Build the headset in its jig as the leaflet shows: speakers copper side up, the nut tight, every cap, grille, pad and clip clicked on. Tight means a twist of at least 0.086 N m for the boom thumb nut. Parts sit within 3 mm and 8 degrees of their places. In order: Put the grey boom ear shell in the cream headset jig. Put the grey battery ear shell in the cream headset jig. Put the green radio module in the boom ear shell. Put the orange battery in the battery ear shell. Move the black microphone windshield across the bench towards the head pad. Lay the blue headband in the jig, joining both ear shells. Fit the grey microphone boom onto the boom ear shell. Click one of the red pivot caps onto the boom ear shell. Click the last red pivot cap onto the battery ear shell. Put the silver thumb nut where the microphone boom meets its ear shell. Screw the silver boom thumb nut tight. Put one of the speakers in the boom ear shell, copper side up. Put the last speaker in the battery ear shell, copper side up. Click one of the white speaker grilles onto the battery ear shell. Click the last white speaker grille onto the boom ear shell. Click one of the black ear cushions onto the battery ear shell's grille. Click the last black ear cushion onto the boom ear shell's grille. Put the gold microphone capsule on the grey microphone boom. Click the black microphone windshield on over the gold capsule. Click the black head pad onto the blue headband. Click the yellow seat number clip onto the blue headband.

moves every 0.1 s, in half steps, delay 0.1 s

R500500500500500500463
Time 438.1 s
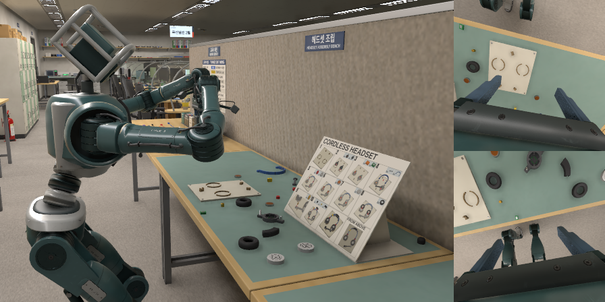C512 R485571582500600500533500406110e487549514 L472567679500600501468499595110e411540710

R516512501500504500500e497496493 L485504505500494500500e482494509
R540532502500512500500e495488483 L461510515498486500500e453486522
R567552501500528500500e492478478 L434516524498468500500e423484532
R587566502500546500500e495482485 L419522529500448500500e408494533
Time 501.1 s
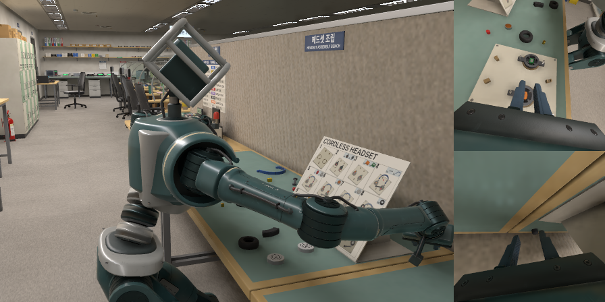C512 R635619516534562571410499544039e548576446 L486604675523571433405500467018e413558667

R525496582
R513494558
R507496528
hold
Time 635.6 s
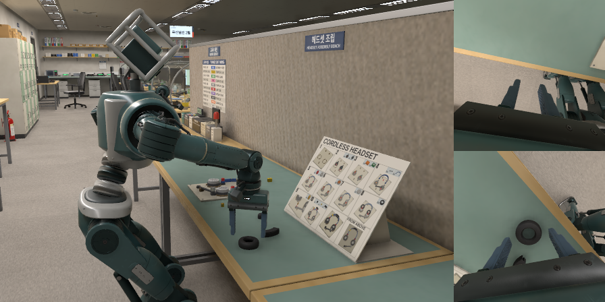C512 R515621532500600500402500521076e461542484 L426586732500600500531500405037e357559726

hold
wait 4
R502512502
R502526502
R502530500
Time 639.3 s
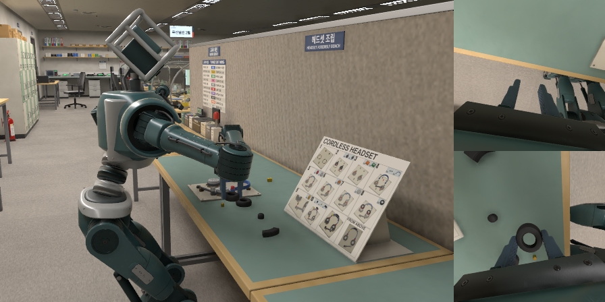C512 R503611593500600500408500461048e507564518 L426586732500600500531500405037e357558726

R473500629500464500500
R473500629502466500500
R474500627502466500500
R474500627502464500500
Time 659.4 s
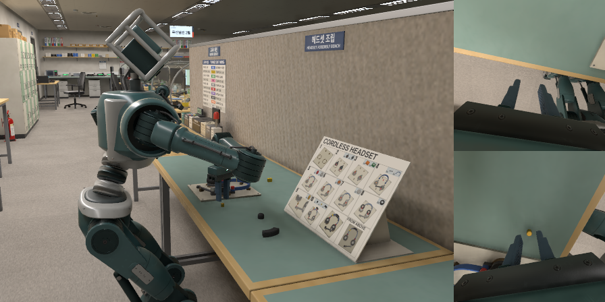C512 R495622616500600500433500425029e516572543 L426586732500600500531500405037e357558726

R500524500
R500526498
R502516500
R502508500
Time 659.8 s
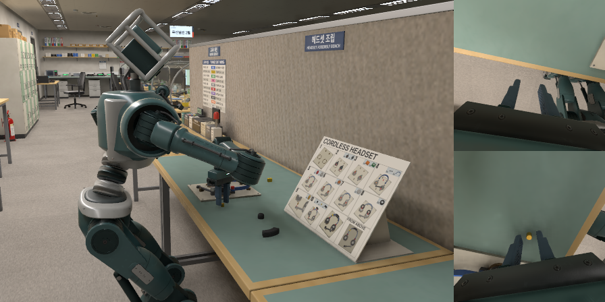C512 R495626616500600500433500425029e515573543 L426586732500600500531500405037e357558726

hold
hold
R500500500500500500477
hold
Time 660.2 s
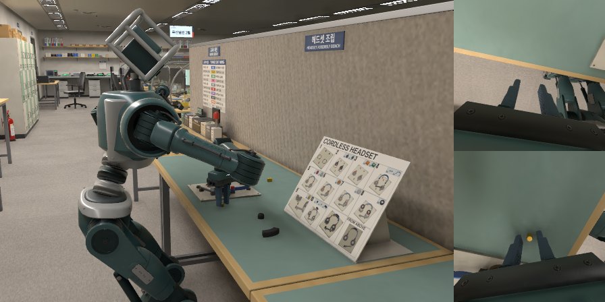C512 R496627616500600500433500425029e515574543 L426586732500600500531500405037e357558726

hold
hold
hold
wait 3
R500480500
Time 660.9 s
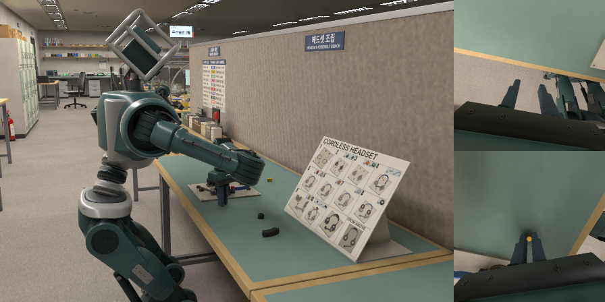C512 R496627616500600500433500425011e515574543 L426586732500600500531500405037e357558726

R498460502
R494442509
R487436524
R468448561
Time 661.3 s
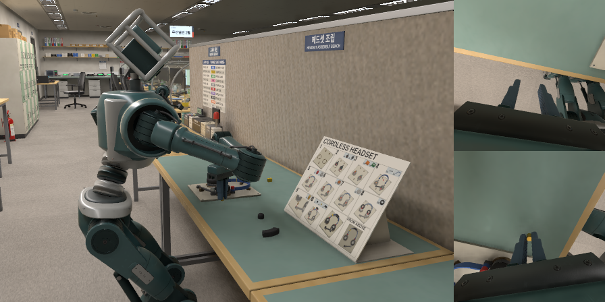C512 R495619617500600500433500425011e516571544 L426586732500600500531500405037e357558726

R447468598e517476623
R436486614e505472644
R433496618e487484642
R432502619
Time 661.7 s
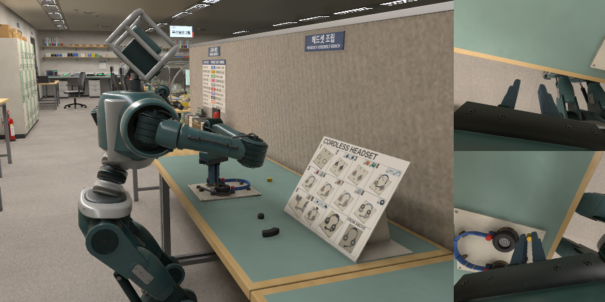C512 R485611634500600499433500425011e519565567 L426586732500600500531500405037e357559726

R438506614
R451516584
R472526550
R489528524
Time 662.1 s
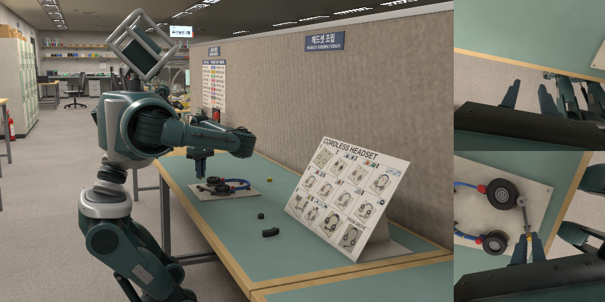C512 R472613657500600499433499425011e511565593 L426586732500600500531500405037e357558726

R497524507
R500516500
R500508500
R500504500
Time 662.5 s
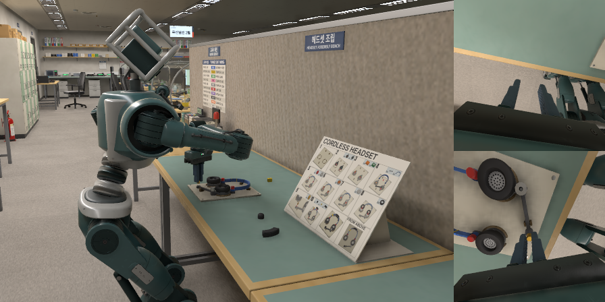C512 R470617660500600500433500425011e510567595 L426586732500600500531500405037e357559726

hold
hold
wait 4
R500504498
R502510498
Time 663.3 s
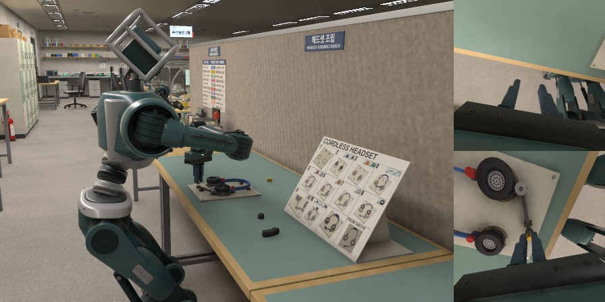C512 R470618660500600500433500425011e510568595 L426586732500600500531500405037e357559726

R500512500
R500510500
R500510500
R500510500
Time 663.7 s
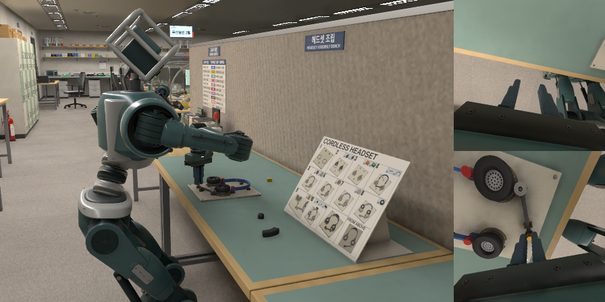C512 R470620660500600500433500425011e509569595 L426586732500600500531500405037e357559726

R500506500
hold
hold
R500500500500500500511
hold
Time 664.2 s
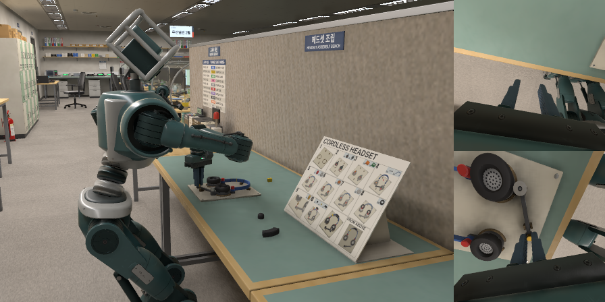C512 R470621660500600500433500425011e509569595 L426586732500600500531500405037e357559726

hold
hold
hold
hold
R500476500
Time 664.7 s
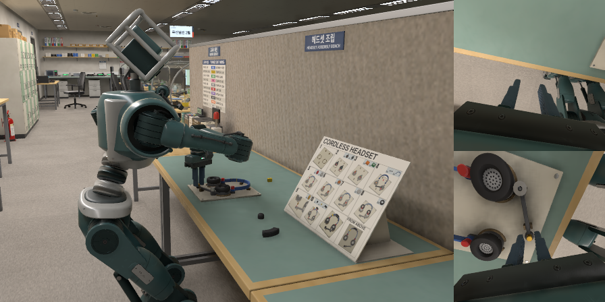C512 R470621660500600500433500425022e509569595 L426586732500600500531500405037e357559726

R503454496500500500517
R516450481500506500500
R532464459500514500500
R554480431500524500500
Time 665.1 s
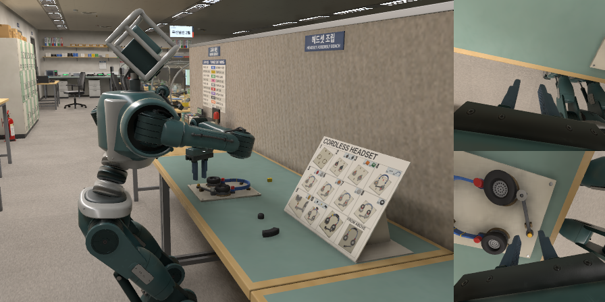C512 R473613657500600500431500428039e511566593 L426586732500600500531500405037e357559726

R572490410500536500500
R580496399498542500500
R581500397498542500500e518506373
R579502397500542500500
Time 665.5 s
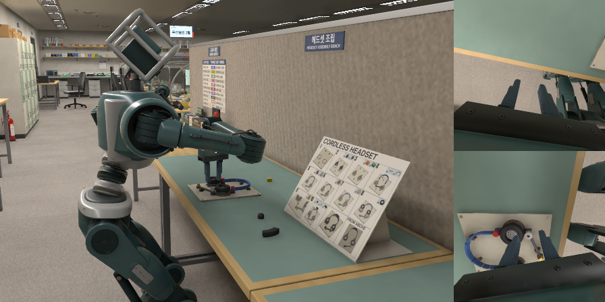C512 R488611638500600500415500448039e518564572 L426586732500600500531500405037e357559726

R579502395500542500500
R579500397498542502500
R578500399498542502500
R581500397498542500500
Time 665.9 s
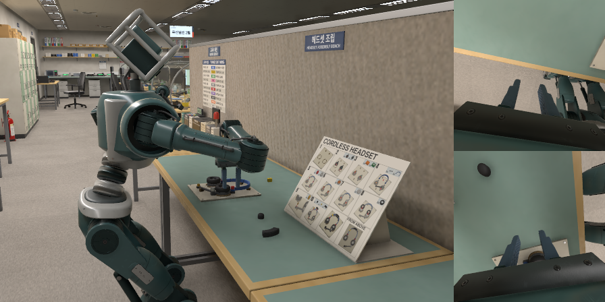C512 R506611616499600500403500478039e518565544 L426586732500600500531500405037e357559726

R580502399498542498500
R580508399498542500500
R575516404500540500500
R551530434500530500500
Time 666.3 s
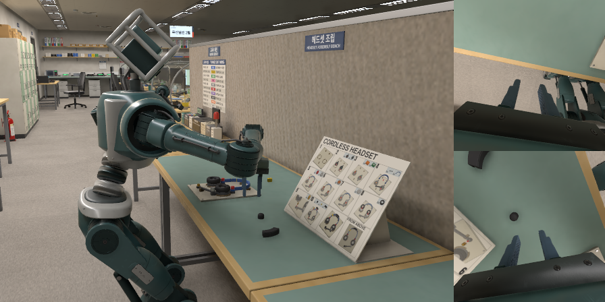C512 R523612594500600500400500509039e510562522 L426586732500600500531500405037e357559726

R527538466498518500500
R508536489
R503526496
R500516500500500498500
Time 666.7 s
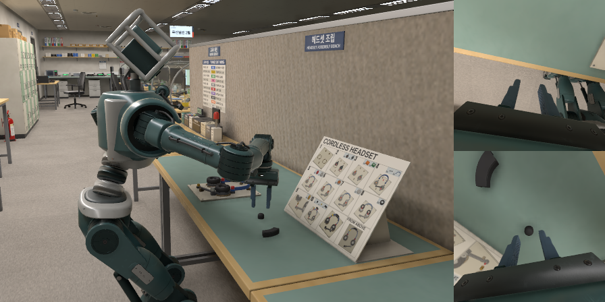C512 R528619587499600500402499520039e505563515 L426586732500600500531500405037e357559726

R500506502
hold
R500500500
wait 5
R500514500
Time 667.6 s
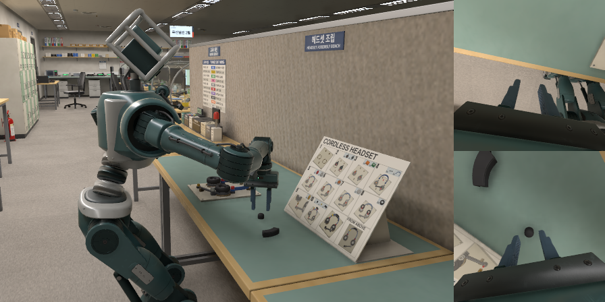C512 R528621587500600500402500520039e505564515 L426586732500600500531500405037e357559726

R500526500
R502528500
R502522502
R500518500
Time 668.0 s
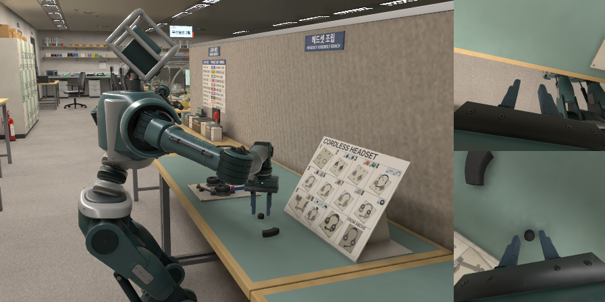C512 R529625587500600500402500520039e505565515 L426586732500600500531500405037e357559726

R500514500
hold
hold
R500500500500500500471
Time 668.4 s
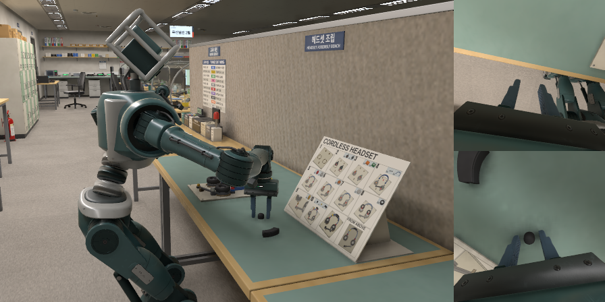C512 R529628587500600500402500520039e505567516 L426586732500600500531500405037e357559726

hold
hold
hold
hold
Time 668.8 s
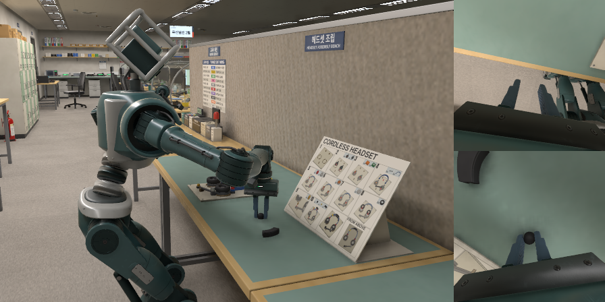C512 R529628587500600500402500520021e505567516 L426586732500600500531500405037e357559726

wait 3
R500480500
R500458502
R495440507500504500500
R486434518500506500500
